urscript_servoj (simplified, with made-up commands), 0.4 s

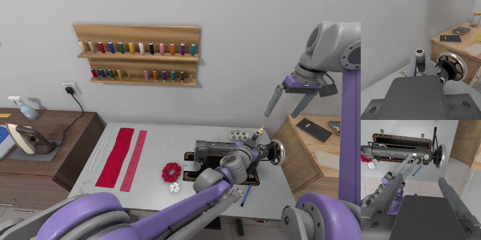R joints 18 15 56 3 82 -18, 443 -317 433, 0 0 -100, 0 -100 0, 80. L joints -46 14 123 -54 12 49, 457 -286 283, 77 -59 -24, -60 -80 0, 17. Torso joints 277. Camera 39 6 795, 69 5 -72, 7 -100 0
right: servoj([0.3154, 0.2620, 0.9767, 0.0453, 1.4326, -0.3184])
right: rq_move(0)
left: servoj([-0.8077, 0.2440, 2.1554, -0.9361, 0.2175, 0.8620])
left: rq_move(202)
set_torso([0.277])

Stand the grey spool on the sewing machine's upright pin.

left: servoj([-0.8018, 0.2962, 2.2346, -0.9182, 0.2136, 0.8437])
left: rq_move(255)
